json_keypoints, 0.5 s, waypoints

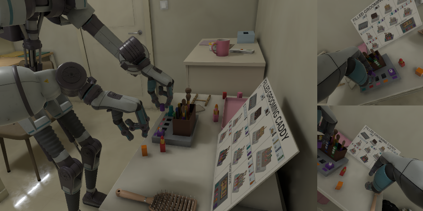R 591 -275 154, 22 3 -98, 96 17 22, 13, tips 22 35 154, 23 82 155, 9 54 93. L 595 -19 138, -1 -1 -100, -99 -11 1, 5, tips 21 -41 152, 24 -76 154, 9 -55 79. Base. Camera 864 -794 528, -31 84 -44, 95 31 -7
{"right": {"points": [565.0, -278.9, 270.5, 575.3, -277.8, 149.8, 607.3, -272.2, 157.2], "thumb": [21.7, 34.6, 153.6], "index": [22.8, 82.2, 154.9], "middle": [9.0, 54.5, 92.6]}, "left": {"points": [596.2, -18.0, 257.9, 582.6, -20.0, 138.1, 607.1, -17.3, 137.8], "thumb": [21.2, -40.9, 152.5], "index": [23.9, -76.4, 154.3], "middle": [9.1, -55.4, 78.7]}, "base": [0.0, 0.0, 0.000]}

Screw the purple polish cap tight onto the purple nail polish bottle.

{"right": {"points": [564.1, -279.0, 270.7, 574.3, -277.5, 149.9, 606.6, -271.9, 157.4], "thumb": [21.7, 34.7, 153.6], "index": [22.9, 82.5, 154.9], "middle": [8.9, 54.5, 92.7]}, "left": {"points": [605.4, -86.6, 231.9, 594.9, -89.3, 112.0, 614.4, -84.8, 111.9], "thumb": [22.5, -50.2, 150.0], "index": [25.6, -67.1, 151.5], "middle": [9.1, -55.5, 78.7]}, "base": [0.5, 0.7, 0.001]}
